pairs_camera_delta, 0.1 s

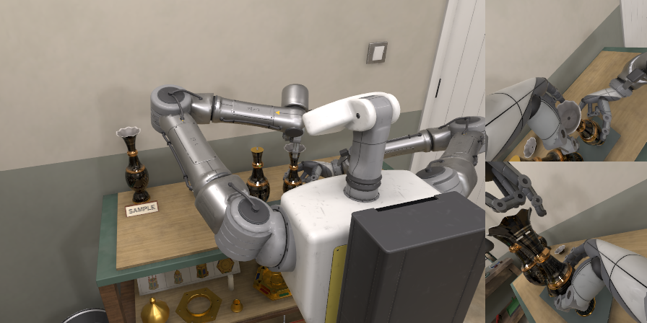R 180 77 1282, -74 61 -28, -58 -38 72, 61, tips 12 10 134, 26 85 135, 8 89 135, -11 47 60. L 175 -42 1211, 4 88 47, -5 47 -88, 53, tips 11 -4 134, 16 -98 135, 7 -47 80, -11 -44 71. Base. Camera 1593, -3 -88 -48

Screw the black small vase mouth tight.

R: position x=+0 y=+4 z=+2 rotation rx=+0.1 ry=+0.0 rz=-0.1 grip=-15 thumb thumb_x=+6 thumb_y=+25 thumb_z=-2 index index_x=-2 index_y=-13 index_z=-2 middle middle_x=-1 middle_y=-12 middle_z=-2 ring ring_x=+0 ring_y=+0 ring_z=+0 | L: position x=+1 y=-1 z=+1 rotation rx=+0.0 ry=-22.3 rz=-11.3 grip=-12 thumb thumb_x=+1 thumb_y=-9 thumb_z=+0 index index_x=+0 index_y=+10 index_z=+0 middle middle_x=+0 middle_y=-1 middle_z=-1 ring ring_x=+0 ring_y=+0 ring_z=+0 | base forward=+0 left=+0 turn_left=+0.0
